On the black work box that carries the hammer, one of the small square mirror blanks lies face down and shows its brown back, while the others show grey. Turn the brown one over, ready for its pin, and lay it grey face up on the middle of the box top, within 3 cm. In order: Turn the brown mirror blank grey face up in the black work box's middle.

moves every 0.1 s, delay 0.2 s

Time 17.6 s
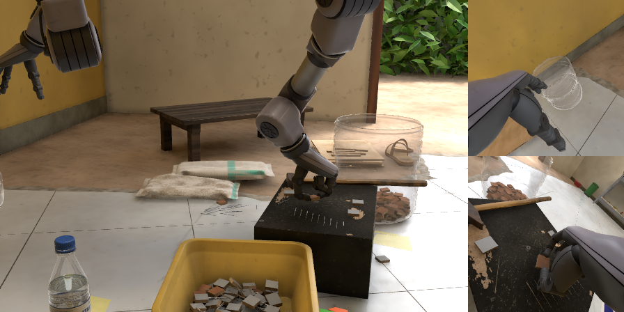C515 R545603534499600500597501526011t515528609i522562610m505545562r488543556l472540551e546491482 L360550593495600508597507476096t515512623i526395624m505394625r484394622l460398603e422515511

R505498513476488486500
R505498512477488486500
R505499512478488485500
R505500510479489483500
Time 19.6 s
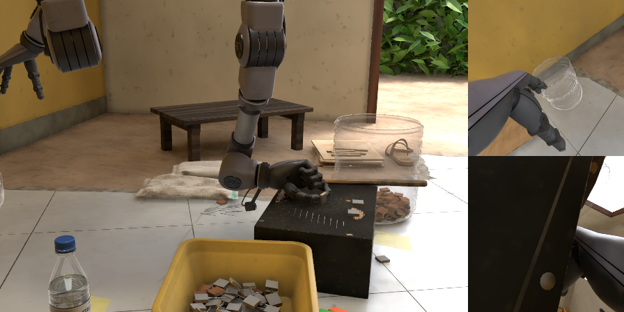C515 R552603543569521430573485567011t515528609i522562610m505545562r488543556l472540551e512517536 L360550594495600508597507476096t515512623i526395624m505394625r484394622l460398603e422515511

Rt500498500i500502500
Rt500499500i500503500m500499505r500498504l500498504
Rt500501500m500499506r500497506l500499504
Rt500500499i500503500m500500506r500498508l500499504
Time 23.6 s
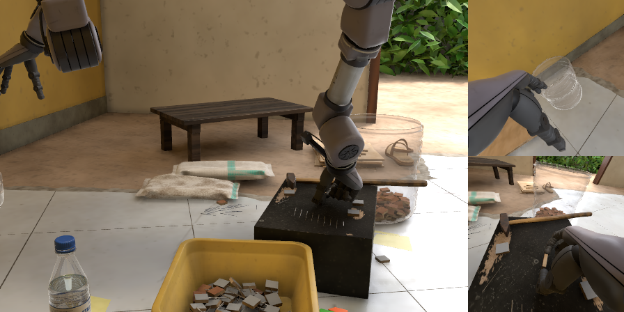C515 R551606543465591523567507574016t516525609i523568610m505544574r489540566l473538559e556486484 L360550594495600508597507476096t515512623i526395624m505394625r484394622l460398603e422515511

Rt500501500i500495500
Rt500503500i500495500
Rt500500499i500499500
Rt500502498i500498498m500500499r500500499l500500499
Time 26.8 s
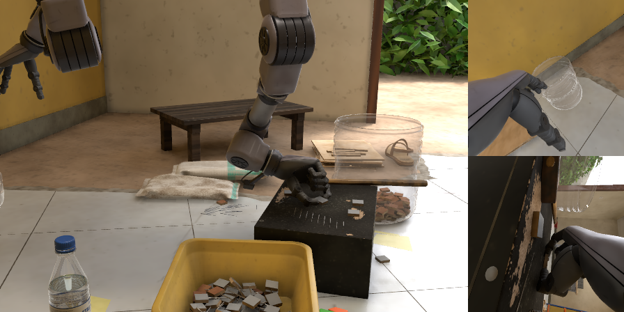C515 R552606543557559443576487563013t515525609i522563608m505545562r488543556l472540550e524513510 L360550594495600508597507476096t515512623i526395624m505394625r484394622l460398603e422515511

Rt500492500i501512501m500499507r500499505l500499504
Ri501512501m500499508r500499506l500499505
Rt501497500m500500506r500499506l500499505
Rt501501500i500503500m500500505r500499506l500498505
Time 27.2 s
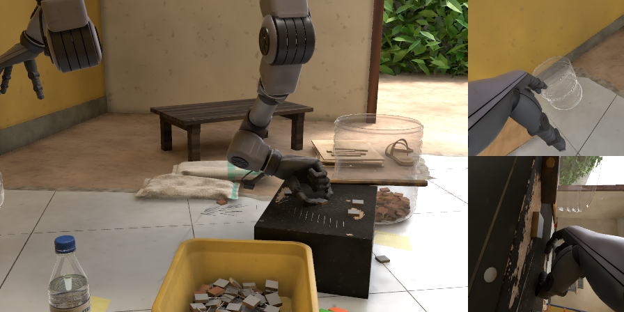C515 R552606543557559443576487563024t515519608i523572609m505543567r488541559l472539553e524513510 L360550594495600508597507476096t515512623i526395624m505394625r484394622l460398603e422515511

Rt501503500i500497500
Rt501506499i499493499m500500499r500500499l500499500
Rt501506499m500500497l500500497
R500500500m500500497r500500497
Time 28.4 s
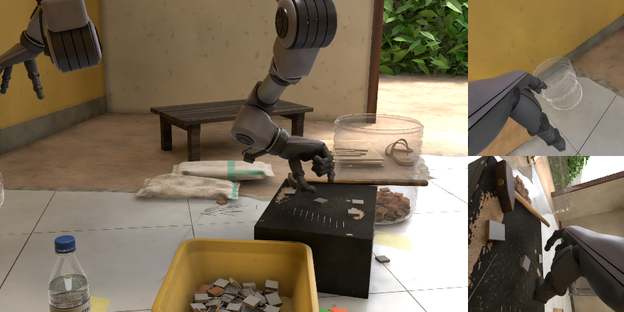C515 R551595543551579465575480563038t515510616i524583617m505543574r489541566l473537559e530504492 L360550594495600508597507476096t515512623i526395624m505394625r484394622l460398603e422515511

R496480495525495511500t500491503i501510502
R495484495521496509500t500489501i501512501
R495489496515497507500t500490499i501511499
R496492497510497504500t500492498
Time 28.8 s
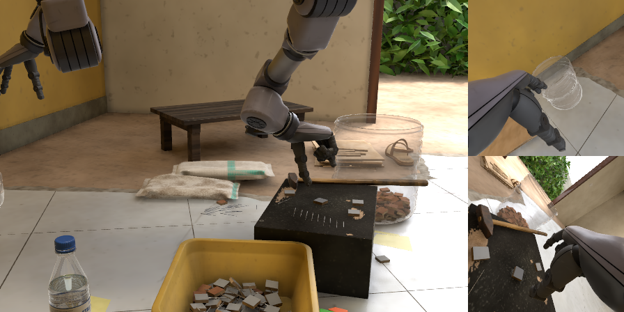C515 R549586542538593499575470560058t515497625i525596626m505543574r489541566l473537559e535490476 L360550593495600508597507476096t515512623i526395624m505394625r484394622l460398603e422515511

R498496499506498502500
hold
hold
hold
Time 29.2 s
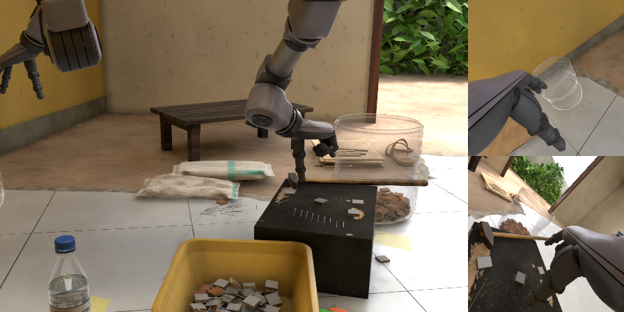C515 R547584542532594513574467558071t515488623i526604625m505543574r489541566l473537559e535484470 L360550594495600508597507476096t515512623i526395624m505394625r484394622l460398603e422515511

hold
hold
hold
hold
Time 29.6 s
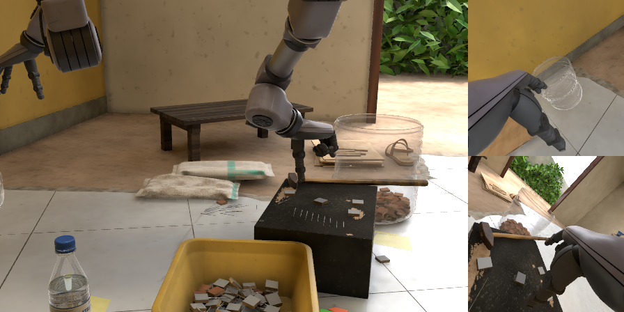C515 R547584542532594513574467558071t515487623i526604625m505543574r489541566l473537559e535484470 L360550594495600508597507476096t515512623i526395624m505394625r484394622l460398603e422515511

hold
hold
hold
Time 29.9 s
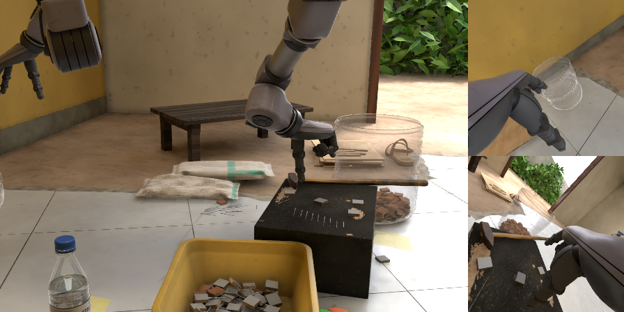C515 R547584542532594513574467558071t515487623i526604625m505543574r489541566l473537559e535484470 L360550594495600508597507476096t515512623i526395624m505394625r484394622l460398603e422515511

hold
hold
hold
hold
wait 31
done
